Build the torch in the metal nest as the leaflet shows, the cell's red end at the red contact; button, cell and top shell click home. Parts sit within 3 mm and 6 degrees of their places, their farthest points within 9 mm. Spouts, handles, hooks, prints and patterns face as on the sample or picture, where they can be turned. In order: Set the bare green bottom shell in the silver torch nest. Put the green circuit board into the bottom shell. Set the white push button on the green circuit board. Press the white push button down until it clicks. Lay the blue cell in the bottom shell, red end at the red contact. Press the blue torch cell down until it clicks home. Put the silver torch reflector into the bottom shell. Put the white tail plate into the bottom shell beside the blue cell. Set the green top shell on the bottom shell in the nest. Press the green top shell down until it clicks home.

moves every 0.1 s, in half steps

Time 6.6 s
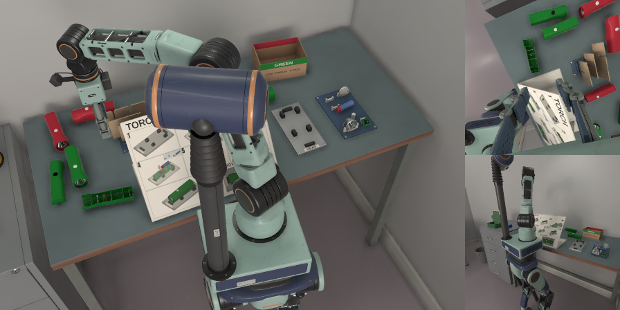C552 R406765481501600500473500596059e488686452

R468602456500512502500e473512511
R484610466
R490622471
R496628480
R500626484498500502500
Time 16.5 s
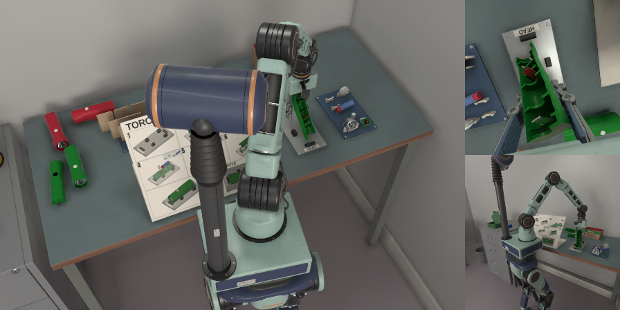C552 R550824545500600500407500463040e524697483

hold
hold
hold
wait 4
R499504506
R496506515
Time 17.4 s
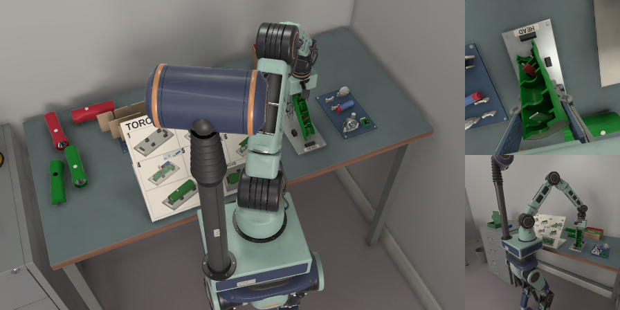C552 R550824545500600500407500463033e524698483

R495510521
R494512519
R496516517
R498518514
R499522506
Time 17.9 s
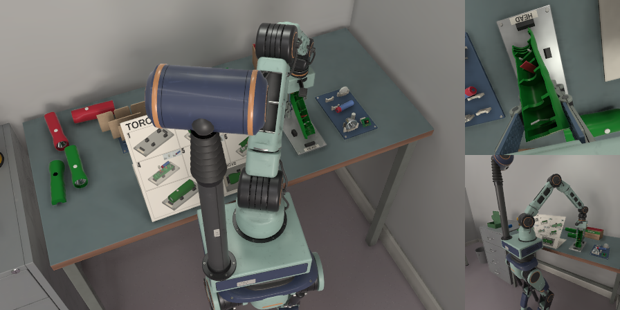C552 R549828550500600500407500463033e524701487

R502522500
R505520491
R506516485
R504508487
R503504492
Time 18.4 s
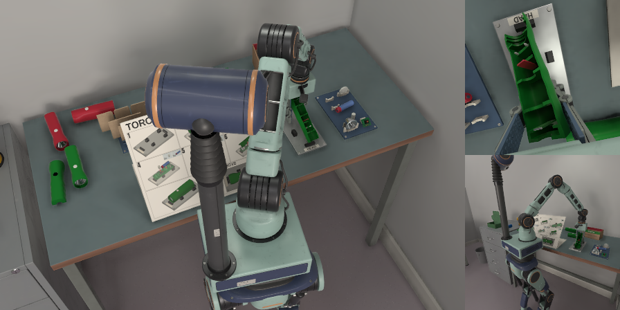C552 R550832548500600500407500463033e525702488

R501502496
hold
hold
R502502500500508500500
R502502500500516500500
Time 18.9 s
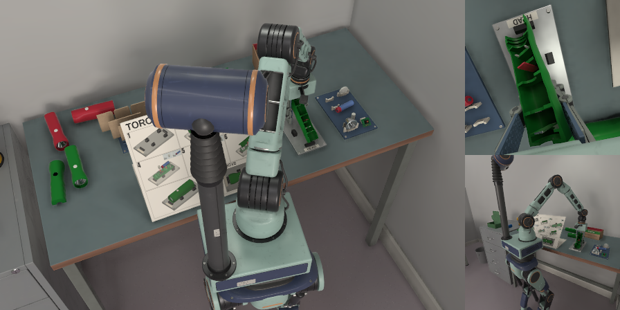C552 R550833548500600500406500466034e525702488

R502502500500518500500
R502500500500518500500
R500500500500512500500
hold
hold
hold
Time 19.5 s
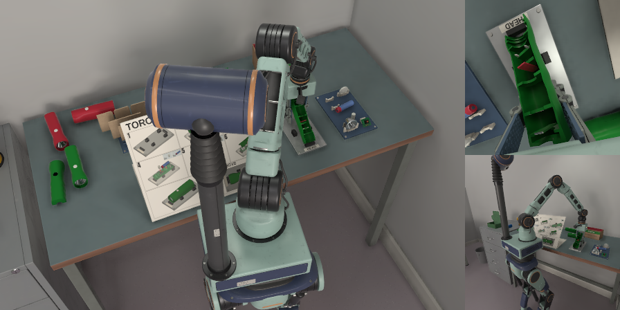C552 R550833547500600500403500476033e524702489

R502500500500500500513
hold
hold
hold
hold
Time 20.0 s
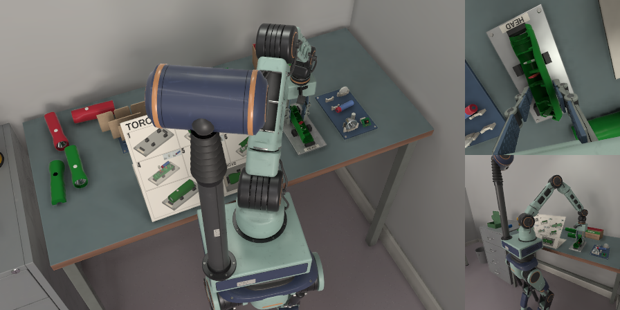C552 R550833547500600500403500476046e524702489

hold
hold
R500494500500496500508
R500486500500494500500
R496476499500488500500
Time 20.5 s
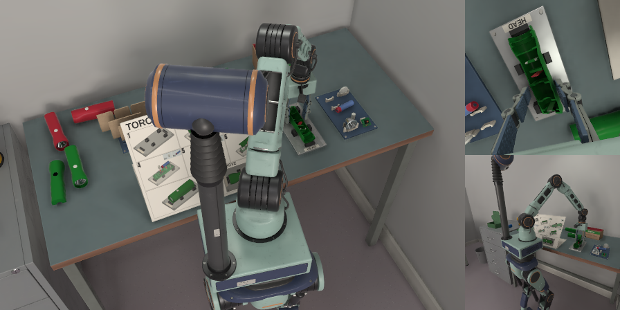C552 R550831547500600500403500474054e524702488

R492472497500484500500
R481480492500486500500
R470494486500488500500
R464502484
R468504488500496498500
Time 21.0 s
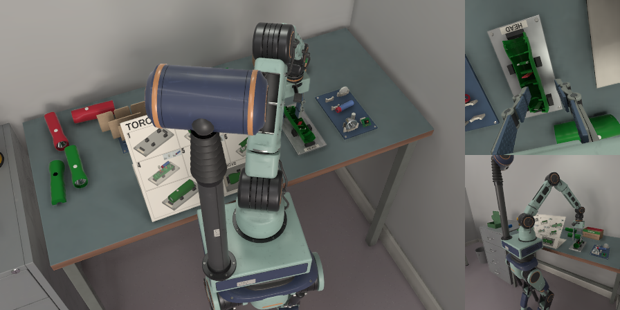C552 R544828545500600501407501463055e522698484

R477506491
R483506492
R485504496
R487502496
hold
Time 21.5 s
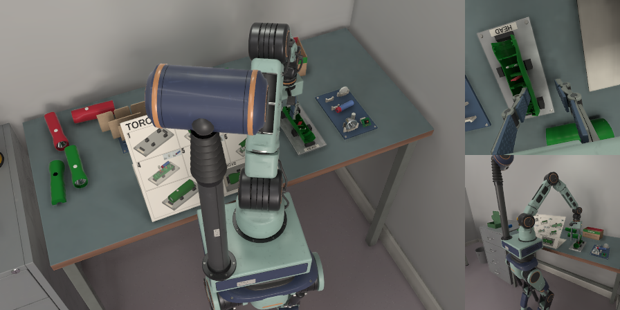C552 R539829543501600500407501462055e519697483

hold
R500500500
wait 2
R500490500
R500480500
R498474500
